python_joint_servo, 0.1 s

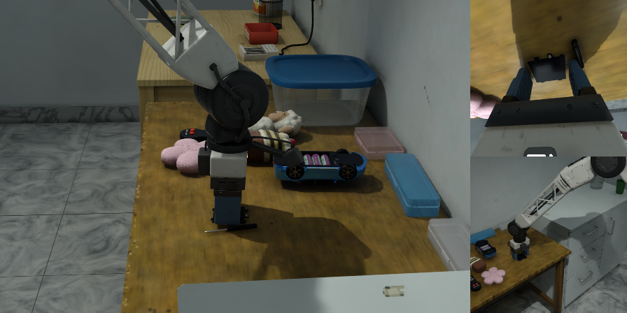R joints -62 39 23 77 0 41 24, 474 864 17, 0 -1 -100, 62 -78 0, 66. Camera 1141 95 532, -60 70 -39, 76 65 1
arm.servo_j([-1.087, 0.683, 0.405, 1.348, 0.002, 0.713, 0.416])
arm.gripper.move(0.066)

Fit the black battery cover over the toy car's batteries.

arm.servo_j([-1.086, 0.688, 0.407, 1.346, 0.002, 0.708, 0.416])
